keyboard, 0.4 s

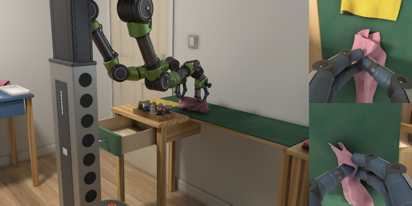R 282 475 1955, 5 100 5, -78 7 -62, 0, tips 0 -16 142, 12 -4 142, -12 -3 144. L 170 475 2089, 5 100 4, 75 -7 66, 0, tips 0 6 146, 12 -3 147, -12 -3 147. Base. Camera 1337, 0 24 97, 100 0 0

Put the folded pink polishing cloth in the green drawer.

R> r10 L> a1 r11
